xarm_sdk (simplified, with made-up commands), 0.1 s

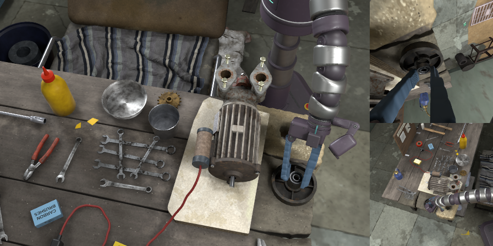R 414 768 503, 36 48 -80, -70 71 11, 39. Camera 856 1113 1656, -14 -49 -86, -94 35 -4
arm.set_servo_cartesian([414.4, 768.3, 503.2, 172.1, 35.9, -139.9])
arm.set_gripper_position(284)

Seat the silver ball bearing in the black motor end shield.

arm.set_servo_cartesian([416.3, 769.3, 499.6, 171.9, 36.4, -140.1])
arm.set_gripper_position(224)
